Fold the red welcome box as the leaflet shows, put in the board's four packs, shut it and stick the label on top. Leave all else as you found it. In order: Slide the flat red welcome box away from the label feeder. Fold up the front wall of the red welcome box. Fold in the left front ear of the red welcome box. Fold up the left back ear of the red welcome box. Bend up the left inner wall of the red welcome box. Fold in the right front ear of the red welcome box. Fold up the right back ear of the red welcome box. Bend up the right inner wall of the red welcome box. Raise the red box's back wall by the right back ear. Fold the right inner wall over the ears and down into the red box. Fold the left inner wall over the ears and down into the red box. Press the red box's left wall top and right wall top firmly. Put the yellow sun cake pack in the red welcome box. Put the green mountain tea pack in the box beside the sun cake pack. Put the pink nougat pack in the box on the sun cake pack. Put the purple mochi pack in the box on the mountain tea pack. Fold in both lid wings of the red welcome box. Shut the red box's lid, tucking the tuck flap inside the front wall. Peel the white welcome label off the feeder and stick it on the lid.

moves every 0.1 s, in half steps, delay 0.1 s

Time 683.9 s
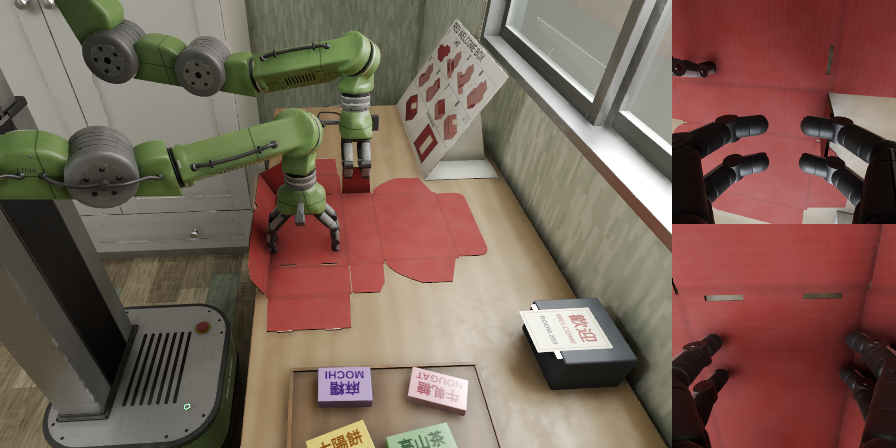C540 R482653425500600501400500495111t519437647i518563646m482563646r482437647e412587394 L510636461501598479495521598025t519520631i518479631m482480631r482521631e433581478

hold
hold
Rt499500500i500489503 L502502500
L502504500
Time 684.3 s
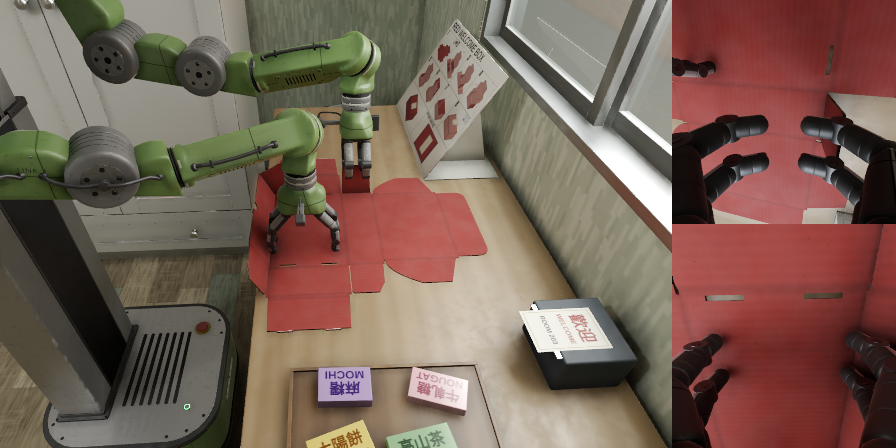C540 R482653425500600501400500495111t519437647i518564646m482563646r482437647e412587394 L510636461501598479495521598025t519520631i518479631m482480631r482521631e433581478

hold
hold
L502500500
hold
Ri500488503 L492498520t500506500i500494500m500494500r500506500
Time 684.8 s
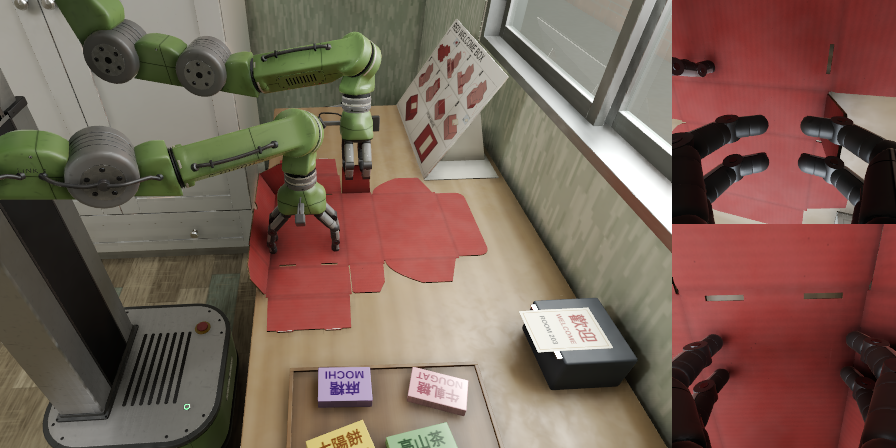C540 R482653425500600501400500495111t518437647i518564646m482563647r482437647e412587394 L510637461501598479495521598025t519520631i518479631m482480631r482521631e433581478

L479492560t500511501i500490500m500489500r500510500
Rt500500499 L468492583500502500500m500490500r500510500
Rm500499501 L461500587498504500500e469520534
L453510581499506502500
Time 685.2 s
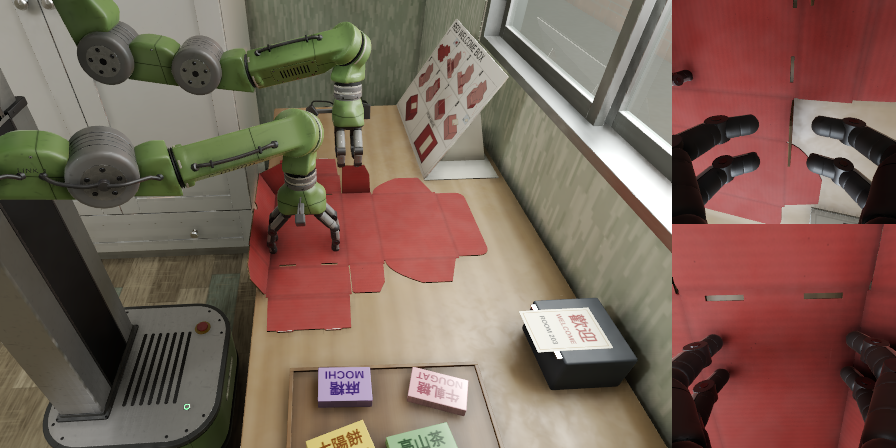C540 R482653425500600501400500495110t518437646i518564646m482563647r482437647e412587394 L505635475501598479496521598043t519530632i518471631m482470631r482529631e429582483

L446520574499510502500
Rt500500501i500488503 L441528571498512500500t500500499
L436532570496512501500
L437534566498514500500
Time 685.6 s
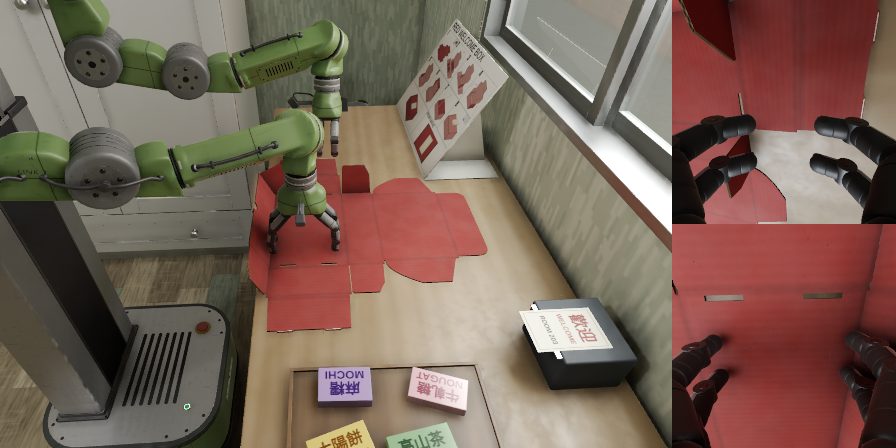C540 R482653425500600501400500495110t518437646i518563646m482563647r482437647e412587394 L492640491500597477503523597046t519531631i518470631m482469631r482531631e419588489

L441540563500516502500
Ri500488503 L452548550500516502500
L472550529500512502500
L486546511
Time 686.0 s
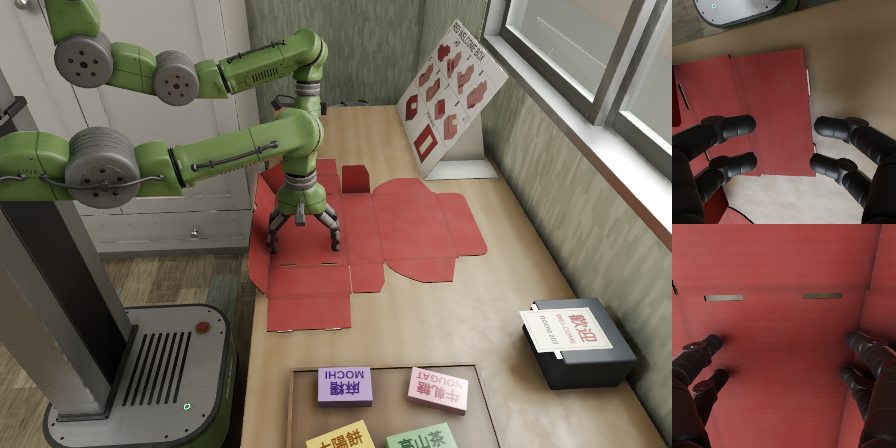C540 R482653425500600501400500495110t518437647i518563647m482563647r482436647e412587394 L480649504497597476514524596046t519531631i518470631m482469631r482531631e411593492

Ri500488503 L497536503
L502524500500500500500
hold
Rr500511502 L500506498
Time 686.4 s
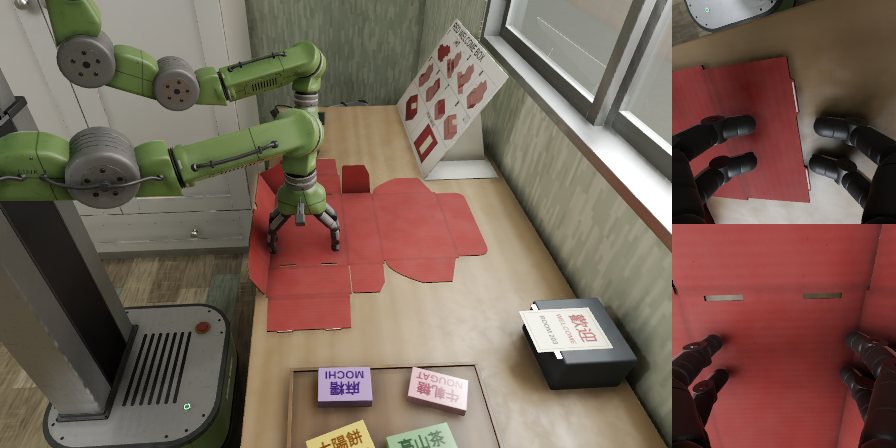C540 R482653425500600501400500495110t518437647i518563647m482562647r482436647e412587394 L479655505496597476516524596045t519531630i518470631m482469631r482530630e410596493

Rm500501500
hold
L501506494
L502504489t500501501
L503502485r500501501
Rt500500499 L502502481r500501501
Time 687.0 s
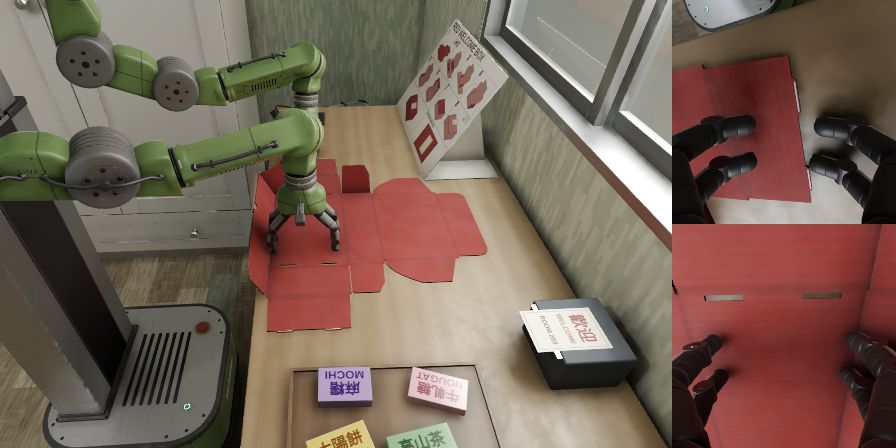C540 R482653425500600500400500495110t518437647i518563647m482563647r482436646e412587394 L479655504496597476516524596045t519531630i518470631m482469631r482531630e410596492

Rm500501500 L500502482498500492500
Ri500488502r500512502 L497498488495500477500
L496498493495498468500
Rt500500501 L499498494496496466500r500495499
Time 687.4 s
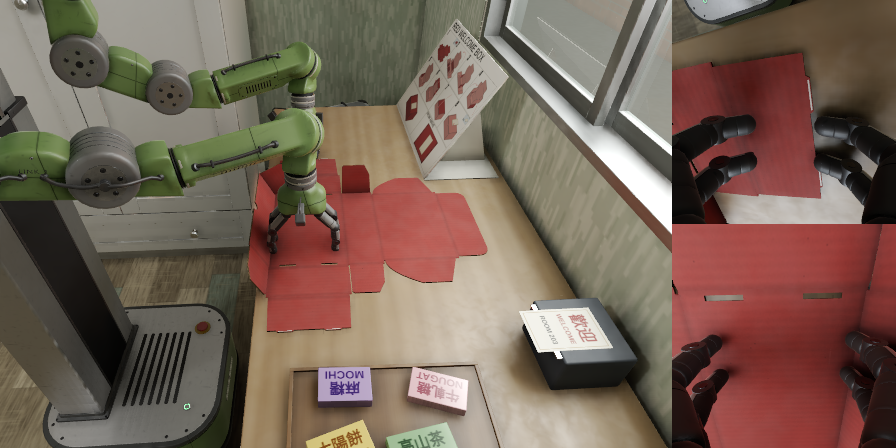C540 R482653425500600500400500495110t518437646i518563647m482563647r482437646e412587394 L479655502504597475517524596046t519531631i518470631m482469631r482535632e405599490

L500500492498490466500
L502502489503484469500t500500501r500494499
Rm500502500 L504502491503478477500r500493498
Ri500488503 L506502490501472485500r500492498
